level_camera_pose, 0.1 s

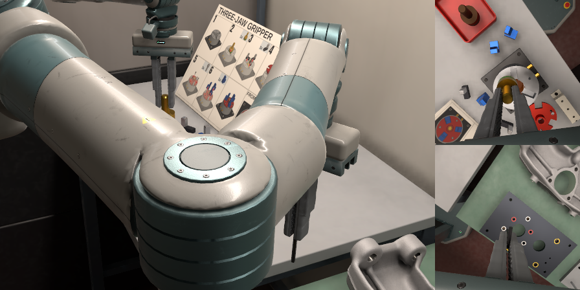R 118 497 673, 0 100 0, 80 0 -59, 4. L -114 572 1259, 1 100 0, -100 1 9, 18. Base. Camera 735, 1 48 88, 100 -1 0
R530624418500600500580500441004 L472643565501600500400501509018 B500500500

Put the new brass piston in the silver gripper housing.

R529624418500600500580500441000 L468648571500600500400500509000
